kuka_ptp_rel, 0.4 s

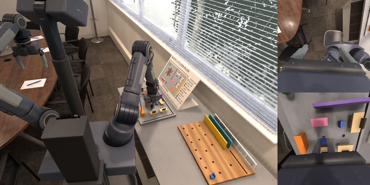R joints 3 41 -34 110 10 24 -51, 385 -378 62, 0 0 -100, 24 -97 0, 19. L joints -35 -13 -12 90 -22 110 17, 277 271 513, 0 0 -100, 0 -100 0, 110. Torso joints 544. Base. Camera -568 -225 958, 79 -5 -62, -8 -100 -2

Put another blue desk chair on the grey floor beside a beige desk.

R: PTP_REL {A1 1.46, A2 1.23, A3 1.08, A4 -0.17, A5 0.36, A6 -1.38, A7 -0.53}
R: GRIP(0.0)
